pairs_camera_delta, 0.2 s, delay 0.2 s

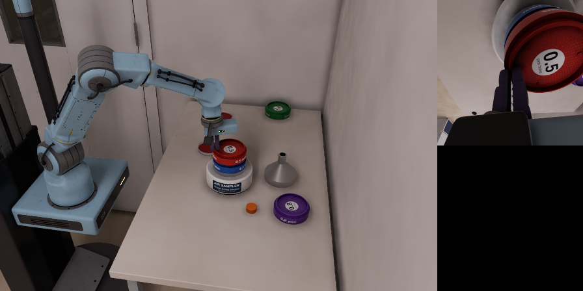R -14 2 1282, 6 81 58, 99 -10 4, 3. Base. Camera 890, 0 -82 -58

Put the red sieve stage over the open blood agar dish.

position x=-1 y=+9 z=+6 grip=+15
